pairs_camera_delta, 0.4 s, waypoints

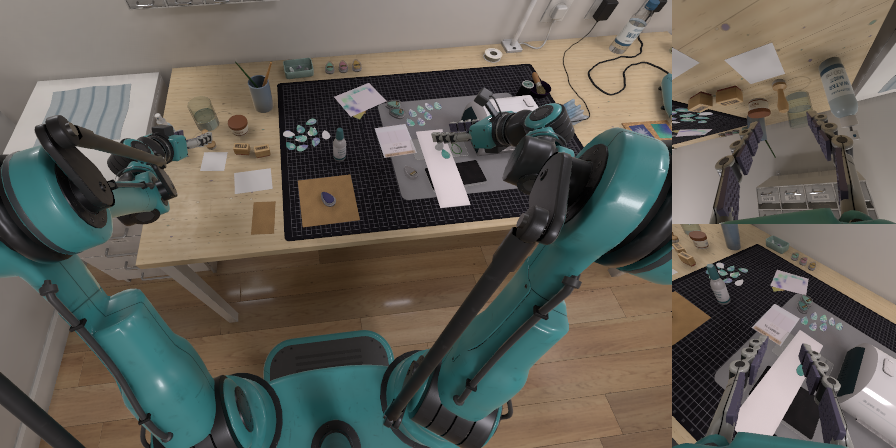R 279 -230 822, -41 -22 88, 83 -49 27, 49. L -383 -236 883, 9 -43 90, -99 -9 5, 68. Camera 1513, 0 -48 -88

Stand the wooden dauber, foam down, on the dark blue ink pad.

R: position x=+0 y=+0 z=+0 | L: position x=+5 y=-22 z=+70 rotation rx=+0.4 ry=+0.0 rz=+0.0
